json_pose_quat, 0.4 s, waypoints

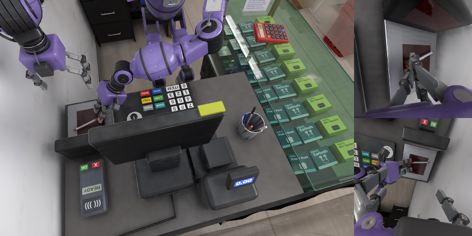R 516 -457 284, 0 0 -100, 0 -100 0, 128. L 518 -428 54, 16 -60 -78, 21 -75 63, 0. Camera 965 -215 819, -41 13 -90, 24 97 3
{"right": {"position": [0.516, -0.457, 0.284], "rotation": [0.001, 1.000, 0.000, 0.000], "gripper": 0.128}, "left": {"position": [0.518, -0.428, 0.054], "rotation": [0.329, 0.935, 0.126, 0.042], "gripper": 0.000}}

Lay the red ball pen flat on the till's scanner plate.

{"right": {"position": [0.516, -0.457, 0.283]}, "left": {"position": [0.518, -0.428, 0.050], "rotation": [0.322, 0.937, 0.125, 0.044], "gripper": 0.015}}
